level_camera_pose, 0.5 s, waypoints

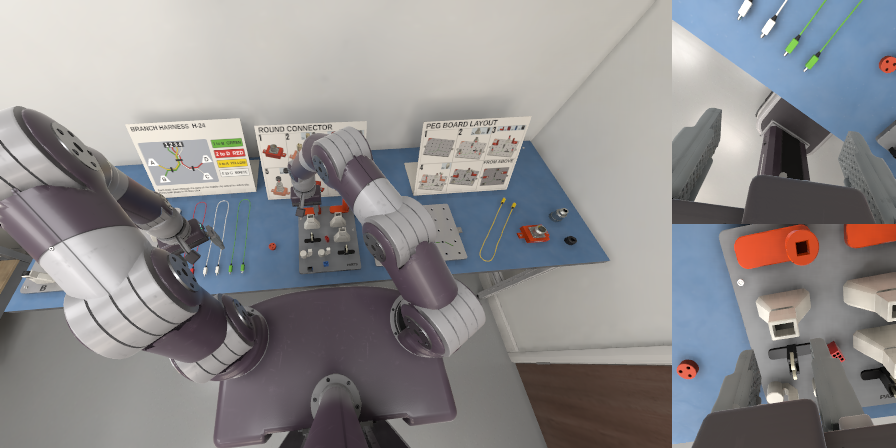R -96 745 466, 0 100 -1, 100 0 9, 41. L -375 640 264, 0 100 0, 85 0 53, 94. Base. Camera 866, 0 87 49, 100 0 0
R476686367500600499600500509041 L406660316500600500585500553094 B500500500

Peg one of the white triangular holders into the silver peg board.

R476701369500600500600500508041
